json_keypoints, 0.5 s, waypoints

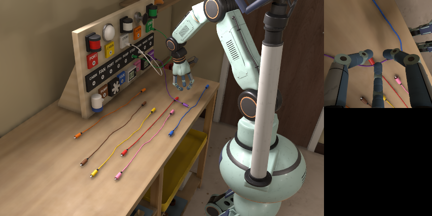R 372 -269 83, -19 -15 -97, -44 90 -6, 23, tips 0 -20 147, 17 10 147, -16 10 146. Base. Camera -104 1043 877, 34 -76 -56, -90 -44 4
{"arm": {"points": [395.2, -250.7, 199.2, 381.7, -288.2, 84.0, 362.9, -249.9, 81.6], "thumb": [0.0, -19.6, 146.7], "index": [16.9, 9.8, 146.5], "middle": [-16.1, 9.7, 146.2]}, "base": [0.0, 0.0, 0.000]}

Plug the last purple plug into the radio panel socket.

{"arm": {"points": [404.0, -227.2, 164.7, 371.5, -240.2, 47.9, 358.5, -200.0, 54.9], "thumb": [0.0, -19.7, 146.7], "index": [17.0, 9.3, 146.9], "middle": [-16.4, 9.9, 146.3]}}
